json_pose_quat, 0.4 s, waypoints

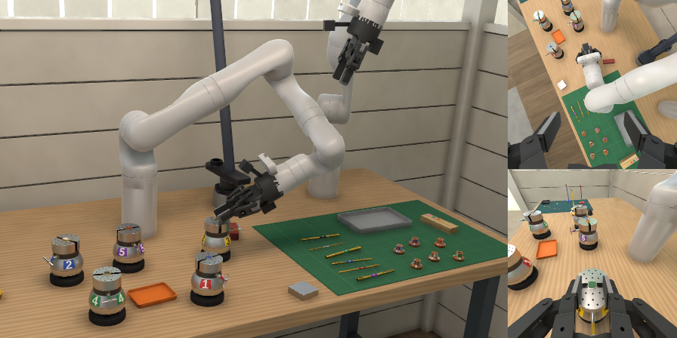R 290 -208 123, -28 -83 -49, -95 32 0, 31. L 389 42 466, -15 -33 -93, -84 53 -6, 85. Camera 1543 -1055 747, -76 56 -32, 58 81 6
{"right": {"position": [0.290, -0.208, 0.123], "rotation": [0.412, 0.505, -0.699, 0.294], "gripper": 0.031}, "left": {"position": [0.389, 0.042, 0.466], "rotation": [0.145, 0.469, -0.864, 0.112], "gripper": 0.085}}

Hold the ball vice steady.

{"right": {"position": [0.290, -0.212, 0.144], "rotation": [0.417, 0.445, -0.744, 0.273], "gripper": 0.082}, "left": {"position": [0.389, 0.043, 0.466], "gripper": 0.045}}
